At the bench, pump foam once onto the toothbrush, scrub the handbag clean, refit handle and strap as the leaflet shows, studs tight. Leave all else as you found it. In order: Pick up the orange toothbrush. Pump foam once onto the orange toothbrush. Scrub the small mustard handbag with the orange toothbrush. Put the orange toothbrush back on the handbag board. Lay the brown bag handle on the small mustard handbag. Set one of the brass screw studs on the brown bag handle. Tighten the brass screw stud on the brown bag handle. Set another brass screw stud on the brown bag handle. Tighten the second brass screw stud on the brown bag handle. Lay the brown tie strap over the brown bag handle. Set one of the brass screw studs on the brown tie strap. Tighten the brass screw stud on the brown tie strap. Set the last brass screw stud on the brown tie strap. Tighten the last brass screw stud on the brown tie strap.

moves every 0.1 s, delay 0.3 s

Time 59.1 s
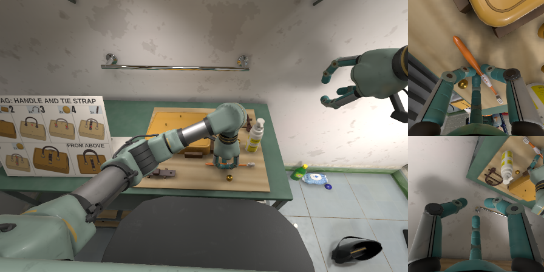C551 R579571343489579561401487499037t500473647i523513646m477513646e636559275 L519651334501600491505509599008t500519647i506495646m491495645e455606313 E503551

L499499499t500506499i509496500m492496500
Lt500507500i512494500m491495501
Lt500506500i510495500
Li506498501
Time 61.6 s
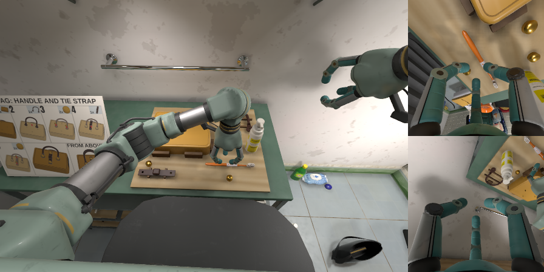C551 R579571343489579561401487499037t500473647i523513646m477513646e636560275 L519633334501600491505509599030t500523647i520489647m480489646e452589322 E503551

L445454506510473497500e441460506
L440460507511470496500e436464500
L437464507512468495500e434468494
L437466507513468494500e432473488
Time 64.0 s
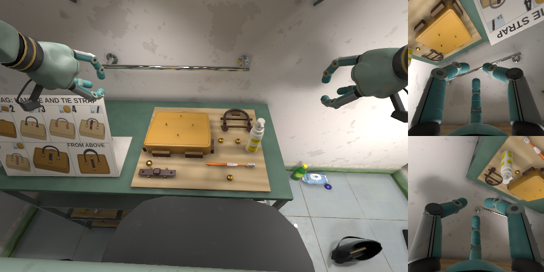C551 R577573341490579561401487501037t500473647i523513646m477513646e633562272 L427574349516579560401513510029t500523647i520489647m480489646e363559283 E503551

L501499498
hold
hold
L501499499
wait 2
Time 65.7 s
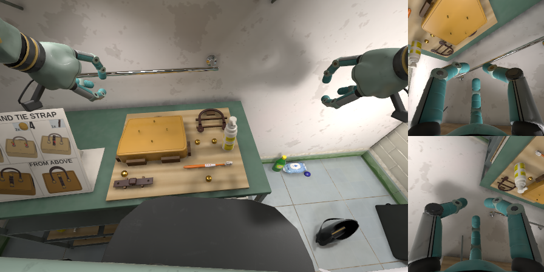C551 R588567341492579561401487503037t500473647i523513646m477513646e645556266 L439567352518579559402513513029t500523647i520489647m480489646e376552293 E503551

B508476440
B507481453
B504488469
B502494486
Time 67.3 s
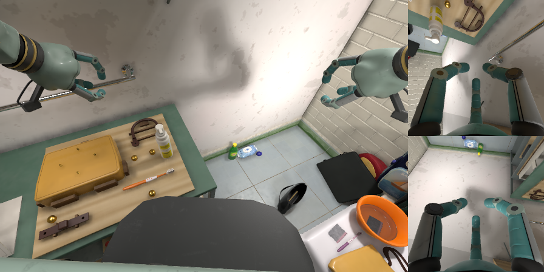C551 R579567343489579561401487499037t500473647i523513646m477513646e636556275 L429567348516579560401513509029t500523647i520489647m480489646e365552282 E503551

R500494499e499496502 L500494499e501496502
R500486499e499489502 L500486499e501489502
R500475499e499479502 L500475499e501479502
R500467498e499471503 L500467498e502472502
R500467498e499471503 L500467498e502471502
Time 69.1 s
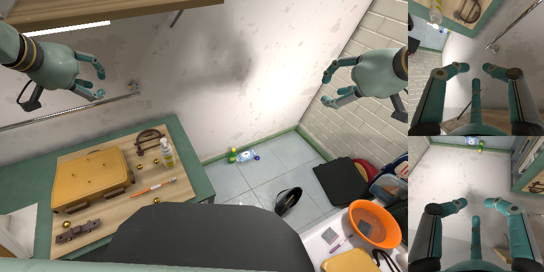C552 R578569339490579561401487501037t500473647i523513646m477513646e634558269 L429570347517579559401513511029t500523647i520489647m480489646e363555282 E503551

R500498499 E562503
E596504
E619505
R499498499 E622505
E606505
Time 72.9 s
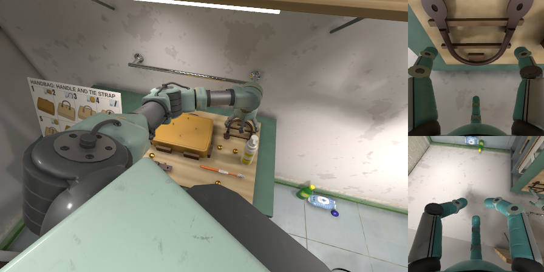C553 R633569264530579554423487563037t500473647i523513646m477513646e633557174 L546655389511591541404521479142t500582647i571459646m429459646e471594349 E542553

hold
hold
L499498500
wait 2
L498507500
L497515500
L497521500
L497521500
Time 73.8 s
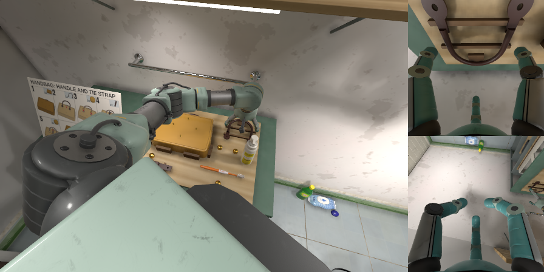C553 R633569264530579554423487563037t500473647i523513646m477513646e633557174 L547655390511591541404521479142t500582647i571459646m429459646e472594349 E542553

L498514500
L498507499501500499500
hold
L499499499
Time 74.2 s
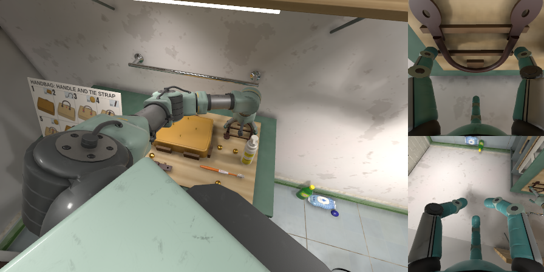C553 R633569264530579554423487563037t500473647i523513646m477513646e633557174 L546662390511591541404521479142t500582647i571459646m429459646e472597347 E542553

hold
hold
Lt500500499i495503501
Lt500490503i486508504
Lt500489503i486508504
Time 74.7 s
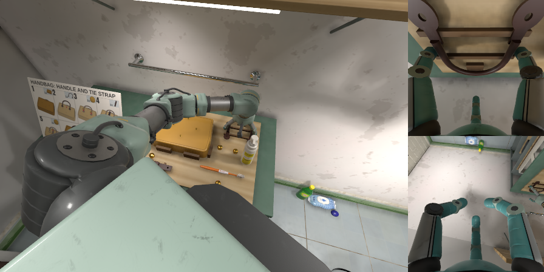C553 R633569264530579554423487563037t500473647i523513646m477513646e633557174 L546663390511590541405522479142t500582647i571459646m429459646e472597347 E542553

Lt500488503i486508503
Lt500487503i483512503
Lt500484504
Lt500481504
Lt500479504
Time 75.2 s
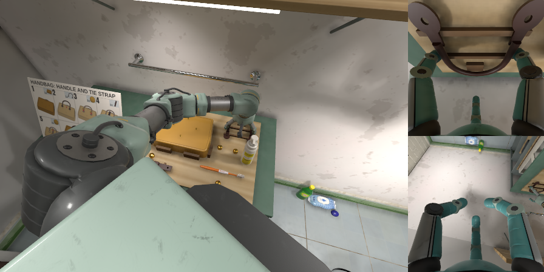C553 R633569264530579554423487563037t500473647i523513646m477513646e633557174 L546663390511590541405522479139t500577648i562461648m429459646e472597347 E542553

Lt500478504
Lt500477504
hold
hold
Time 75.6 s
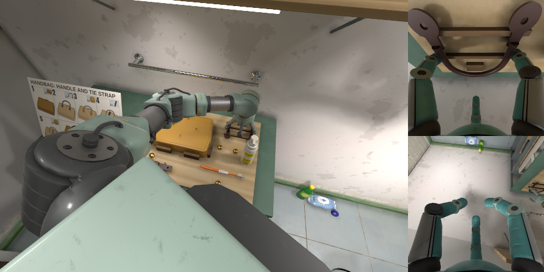C553 R633569264530579554423487563037t500473647i523513646m477513646e633557174 L546663390511590541405521479136t500574649i559457648m429459646e472597347 E542553

L499489499
L498478499
L492465501
L483459503
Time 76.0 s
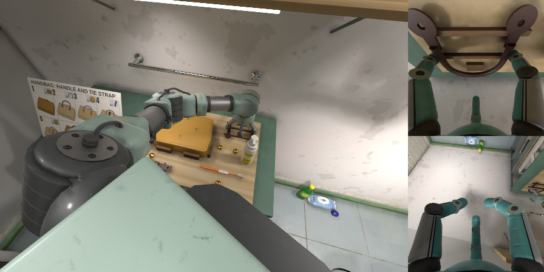C553 R633569264530579554423487563037t500473647i523513646m477513646e633558174 L546663390511590541405521479136t500570650i561455647m429459646e472597347 E542553

L468460506
L453465509
L440472511
L434476513
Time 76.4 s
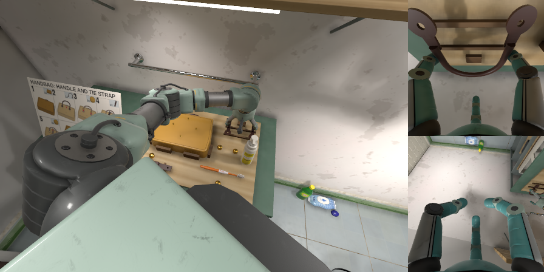C553 R633569264530579554423487563037t500473647i523513646m477513646e633557174 L544655390512590541405522479136t500570651i561455647m429459646e469594349 E542553

L432479513499500500500
L432482513
L432484513
L432487512
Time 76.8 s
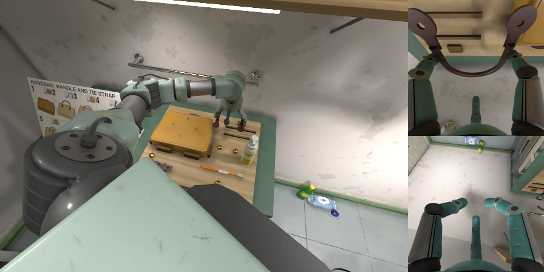C553 R633569264530579554423487563037t500473647i523513646m477513646e633557174 L526644394512590541405522479136t500570651i561455647m429459646e448586352 E542553

L434490512
L439493511
L450499509
L462505507
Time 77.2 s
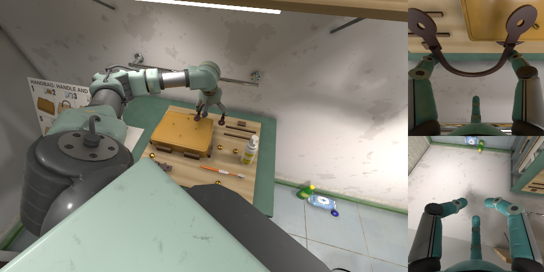C553 R633569264530579554423487563037t500473647i523513646m477513646e633558174 L507640397512591541405522479136t500570651i561455647m429459646e434580350 E542553

L477506504500500501500
hold
hold
hold
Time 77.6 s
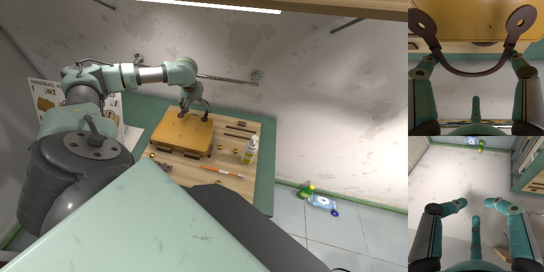C553 R633569264530579554423487563037t500473647i523513646m477513646e633558174 L490640401512591541405522479136t500570651i561455647m429459646e421574346 E542553

hold
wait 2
L495502494503500499500
L491505489505501499500
L487508485508501500500
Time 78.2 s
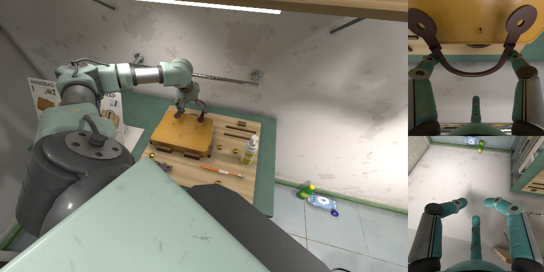C553 R633569264530579554423487563037t500473647i523513646m477513646e633558174 L487641401511591541404521479136t500570651i561455647m429459646e419574345 E542553

L487508483509501500500
L489509486
L493509490505500499500
L496508495
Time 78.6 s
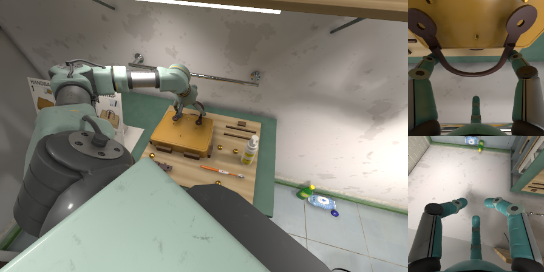C553 R633569264530579554423487563037t500473647i523513646m477513646e633558174 L484643398511588547404522481136t500570651i561455647m429459646e415573343 E542553

L498506498
hold
L499501499
hold
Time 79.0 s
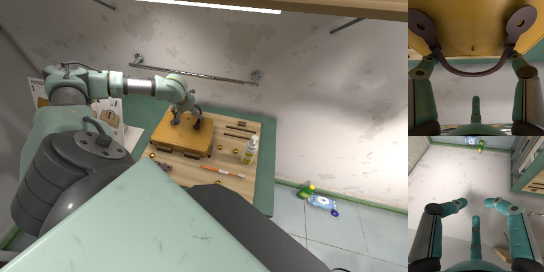C553 R633569264530579554423487563037t500473647i523513646m477513646e633558174 L483646396512586550404524482136t500570651i561455647m429459646e413573342 E542553

L499499497
L500499497
L501499497
L502500499
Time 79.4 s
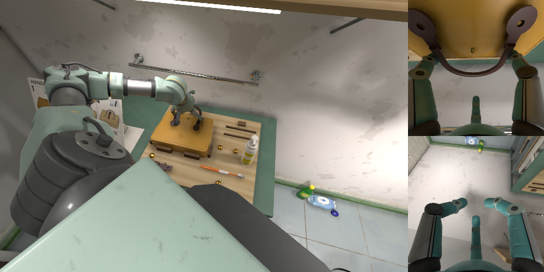C553 R633569264530579554423487563037t500473647i523513646m477513646e633558174 L483647396512586550405524482136t500570651i561455647m429459646e413573342 E542553

L502500501
L500500502
L498499502
L497499500
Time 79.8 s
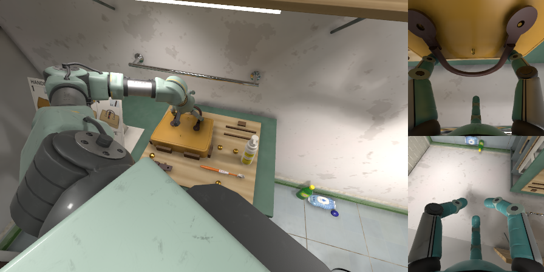C553 R633569264530579554423487563037t500473647i523513646m477513646e633558174 L483647396512586550404524482136t500570651i561455647m429459646e414573342 E542553

L497499499
hold
L500500498
hold
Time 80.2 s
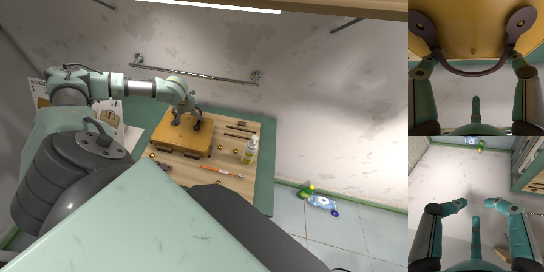C553 R633569264530579554423487563037t500473647i523513646m477513646e633558174 L483647396512586550405524482136t500570651i561454647m429459646e414573342 E542553

L500501498
L500500499
hold
hold
hold
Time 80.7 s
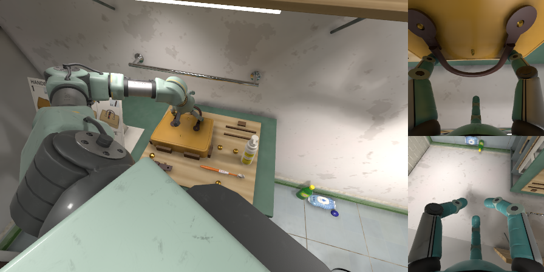C553 R633569264530579554423487563037t500473647i523513646m477513646e633558174 L483648396512586550405524482136t500570651i561454647m429459646e414574342 E542553

Lt500514496i509495497
Lt500516495i512493495
Lt500518493i515491492
Lt500514493i513495494
Lt500507496i509501497
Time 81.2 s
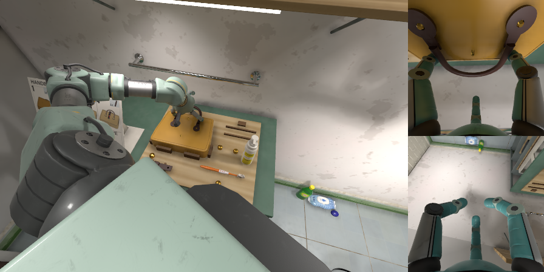C553 R633569264530579554423487563037t500473647i523513646m477513646e633558174 L483648396512586550405524482137t500571651i562454647m429459646e414574342 E542553

Li505505500
Lt500501499i501506501
hold
Li500502501
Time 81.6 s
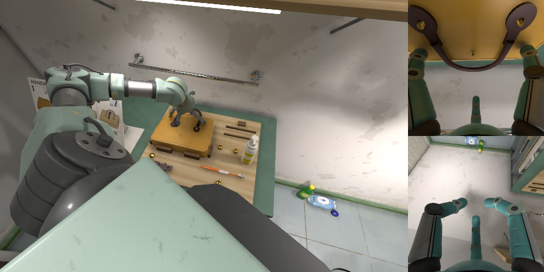C553 R633569264530579554423487563037t500473647i523513646m477513646e633558174 L483648396512586550405524482142t500591642i579448640m429459646e414574342 E542553

hold
Lt500501500
Li500501500
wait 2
L500485498t500481505i484509505m508505500
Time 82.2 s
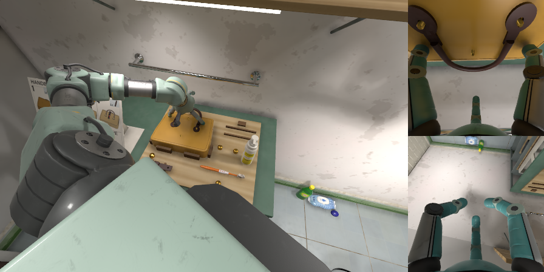C553 R633569264530579554423487563037t500473647i523513646m477513646e633558174 L483648396512586550405524482142t500593642i580454641m429459646e414574342 E542553

L501474494499499500500t500477505i481511505m511506500
L508470478495492497500i482510504m511506500
L516479458490484494500t500491501i487508501m510506500
L524491441486478491500t500496500i489507500m511506500
L527500433484474491500t500497500i489506500m511506500
L528506431484473491500t500497500i489506500m510506500e524519509
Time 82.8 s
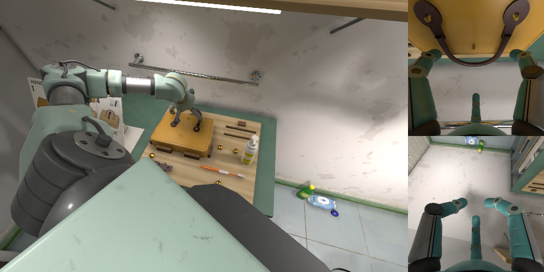C553 R633569264530579554423487563037t500473647i523513646m477513646e633558174 L484641393511587549406525478124t500571647i561464646m440466647e413571342 E542553

L528509430484471492500t500494500i489506500m510506500e528521510
L528512431484471493500t500491500i489506500m510506500
L528513431485471494500t500489499i489506500m510506500
L527516431485471496500t500489500i489506500m510506500
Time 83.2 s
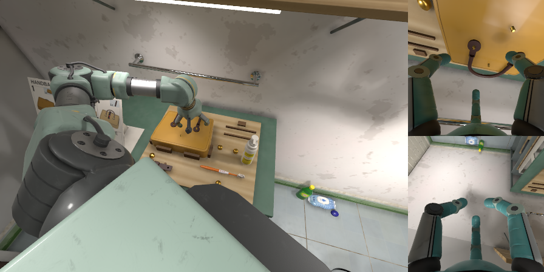C553 R633569264530579554423487563037t500473647i523513646m477513646e633558174 L491641375509592538416528453104t500567647i550471646m451472647e417575344 E542553

L527518431485471497500t500490500i490506500m510506500
L527520432485470498500t500491500i490506500m511506500
L527522433486470498500t500489500i490506500m511506500
L526523435487471499500t500488500i490506500m511506500
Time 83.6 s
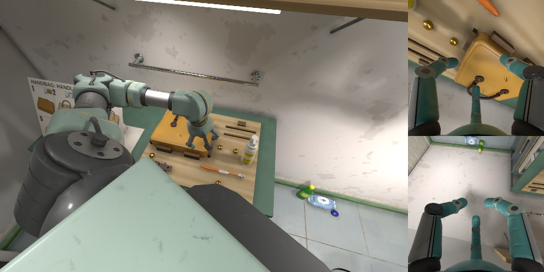C553 R633569264530579554423487563037t500473647i523513646m477513646e633558174 L501646351505597523440522423075t500553647i536479646m464480647e430585347 E542553

L524523438488473500500t500488500i491505500m505503500
L520521447489477501500t500488500i496502500m505503500
L516518458491481501500t500488500i497502500m503502500
L510511474t500488500i498501500
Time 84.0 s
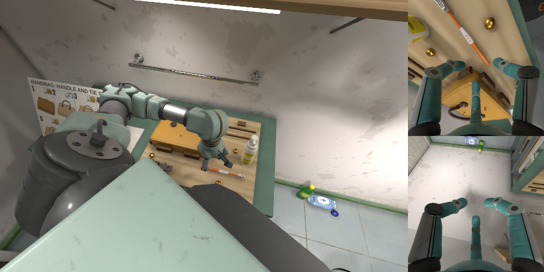C553 R633569264530579554423487563037t500473647i523513646m477513646e633558174 L509653332502599511465511407051t500542647i526485646m475486647e440592347 E542553

L504506486497494500500t500494498i490506497m509505497
Lt500497500i499501500m501500500
Lt500494498i494504497m507504497
Lt500487495i488507493m513507493
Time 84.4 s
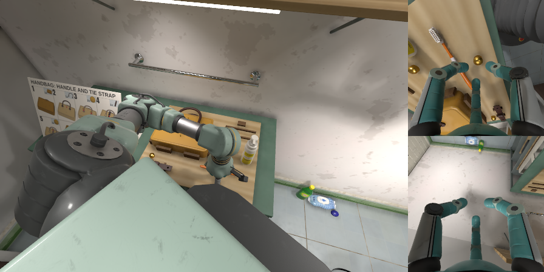C553 R633569264530579554423487563037t500473647i523513646m477513646e633558174 L514659317500600501486501401033t500527647i521488647m480488647e450600345 E542553

Lt500499500i501500500m499500500
Lt500504502i507496503m493496503
Li510494505
L499502500
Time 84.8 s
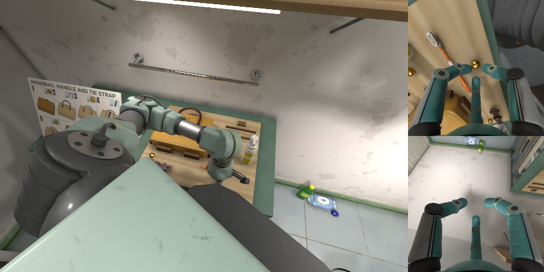C553 R633569264530579554423487563037t500473647i523513646m477513646e633558174 L515660316500600500488500401010t500516643i510494642m490494642e451601345 E542553

L499509501
L498515501
L498518501
L498517500
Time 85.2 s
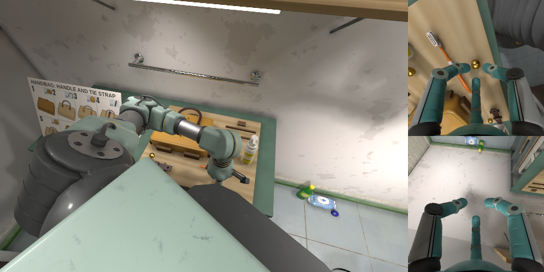C553 R633569264530579554423487563037t500473647i523513646m477513646e633558174 L515660316500600500488500401028t500523646i519489646m481489646e450601345 E542553

L499515500
L499511499
hold
hold
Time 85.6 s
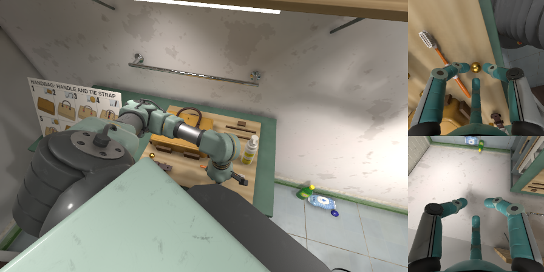C553 R633569264530579554423487563037t500473647i523513646m477513646e633558174 L515666316500600500488500401029t500523646i519489647m481489647e449604342 E542553

hold
hold
Lt500495500i496502500m504502500
hold
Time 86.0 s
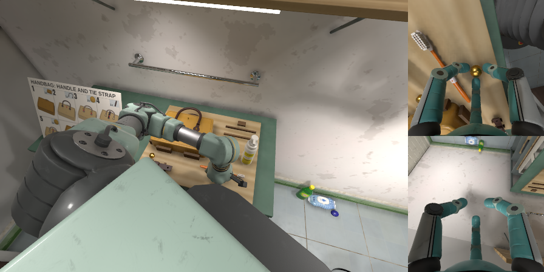C553 R633569264530579554423487563037t500473647i523513646m477513646e633558174 L515668316500600500488500401029t500523646i519489647m481489647e449605342 E542553

Lt500495500i496502500m504503500
Lt500495500i496503500m505503500
Lt500501500i500501500
Lt500498499i496502498m504502498
Lt500494497i492505496m507504496
Li492504496
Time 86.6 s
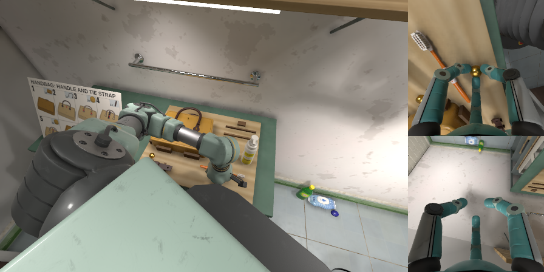C553 R633569264530579554423487563037t500473647i523513646m477513646e633558174 L515668316500600500488500401020t500518647i516491647m484491647e449605342 E542553

hold
hold
L499493500
L499482500
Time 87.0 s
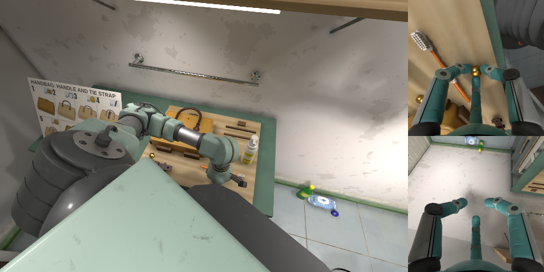C553 R633569264530579554423487563037t500473647i523513646m477513646e633558174 L515668316500600500488500401019t500518647i515491647m486492647e449605342 E542553

L493471508500495500500
L483464521500488500500t500494497m507504496
L472463536500480501500i493505496
L464466547500474500500e455461510
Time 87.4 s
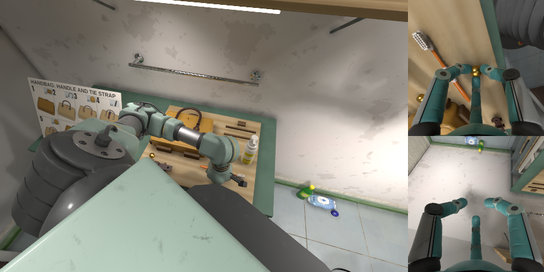C553 R633569264530579554423487563037t500473647i523513646m477513646e633558174 L515667316500600500488500401019t500518647i515491646m485492647e449604342 E542553

L459471553500470500500i492505496
L456474556500468500500
L455476557500467500500
L455477558500467500500
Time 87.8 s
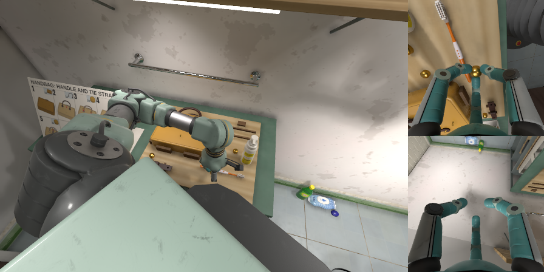C553 R633569264530579554423487563037t500473647i523513646m477513646e633558174 L506655327500600500509500400018t500518646i515492646m486492646e437591347 E542553

L455480558500467500500
L455482559500467501500
L455484559501467501500
L454485559501467500500
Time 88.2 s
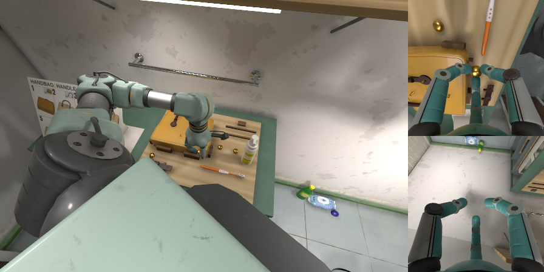C553 R629567267531579553424487564037t500473647i523513646m477513646e629556178 L490646350500600500542500409018t500518646i515492646m486492646e419576351 E542553

L455488558501468500500
L457491555501469500500
L463496548501473500500
L470502537501478500500
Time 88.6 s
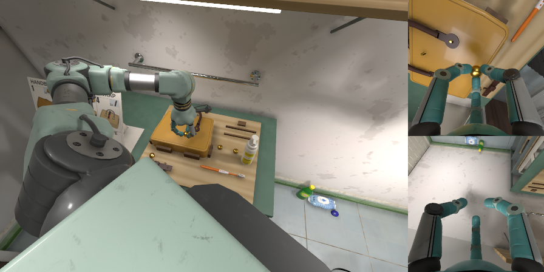C553 R629567267531579553424487564037t500473647i523513646m477513646e629556178 L478642367499600500568500427018t500518646i515492646m486492646e412569349 E542553

L480505525501485500500
L489505513
hold
hold
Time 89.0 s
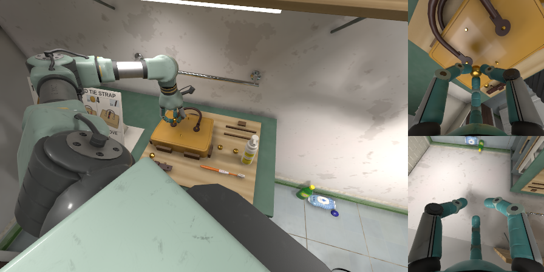C553 R629567267531579553424487564037t500473647i523513646m477513646e629556178 L465641384500600500589500454018t500518646i515492646m486492646e408564347 E542553

hold
hold
hold
hold
L500499498
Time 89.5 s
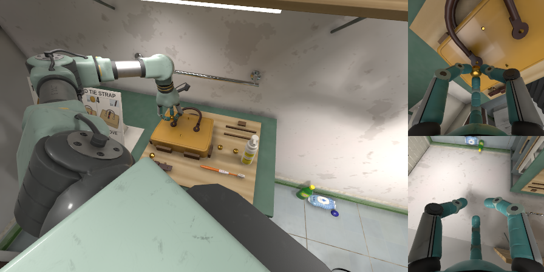C553 R629567267531579553424487564037t500473647i523513646m477513646e629556178 L463642387499600500591501458018t500518646i515492646m486492646e408564347 E542553

Lm506505497
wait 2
L500501498499500500500
L501505498499500499500
L501509498
L501512498
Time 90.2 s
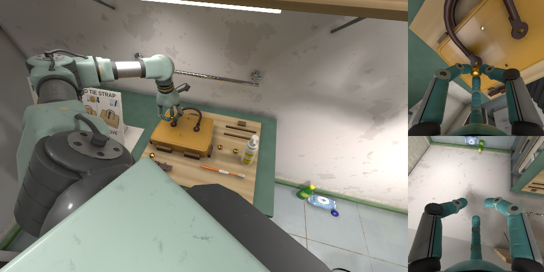C553 R629567267531579553424487564037t500473647i523513646m477513646e629556178 L463642386499600500591501458018t500518646i515491646m485492646e408565347 E542553

L500512499
L499511499
L499508499
L499506499
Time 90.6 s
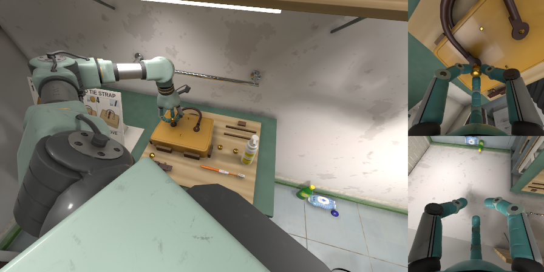C553 R629567267531579553424487564037t500473647i523513646m477513646e629556178 L464645386500600499591499458018t500518646i515491646m485492646e408566347 E542553

L500503499
L500501500
L500500499
L499500499
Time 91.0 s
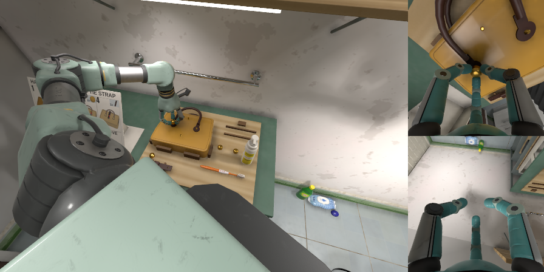C553 R629567267531579553424487564037t500473647i523513646m477513646e629556178 L463649386500600499591499458018t500518646i515491646m485492646e409567347 E542553

L499500498
L500499497
L501499498
hold
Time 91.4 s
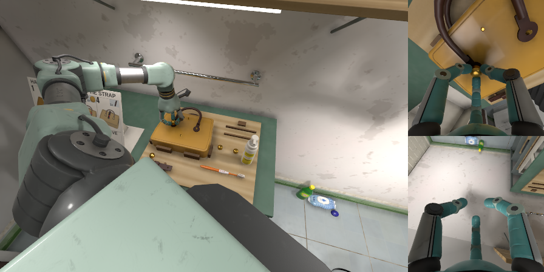C553 R629567267531579553424487564037t500473647i523513646m477513646e629556178 L464649386500600499591499458018t500518646i515491646m485492646e409568347 E542553

L501500499
L500500499
L499501499t500493497i494505497m507503497
L499501499
